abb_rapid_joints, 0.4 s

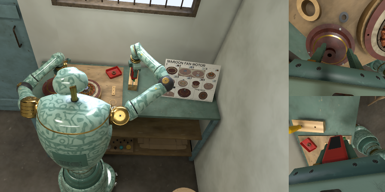R joints 132 54 -110 101 -108 115 -100, 480 -296 297, 0 0 -100, -96 -28 0, 42. L joints 62 32 -46 93 113 -142 52, 528 222 99, 1 0 -100, -72 -69 0, 62. Torso joints 294. Base. Camera -687 -272 1547, 62 -6 -79, 4 -99 11
T_ROB_R: MoveAbsJ [131.9,54.3,-109.6,101.3,-108.4,114.7,-100.0], vmax, fine, tool0;
T_ROB_R: g_MoveTo 41.9;
T_ROB_L: MoveAbsJ [61.9,32.4,-46.5,93.2,113.4,-141.7,52.2], vmax, fine, tool0;
T_ROB_L: g_MoveTo 61.6;
Set_torso [294.4];
Set_base [0.0,0.0,0.0];

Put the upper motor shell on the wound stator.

T_ROB_R: MoveAbsJ [132.0,54.5,-109.6,101.2,-108.4,114.8,-100.2], vmax, fine, tool0;
T_ROB_R: g_MoveTo 31.9;
T_ROB_L: MoveAbsJ [62.1,32.2,-46.7,93.1,113.5,-141.8,52.5], vmax, fine, tool0;
Set_base [-5.1,17.4,3.7];
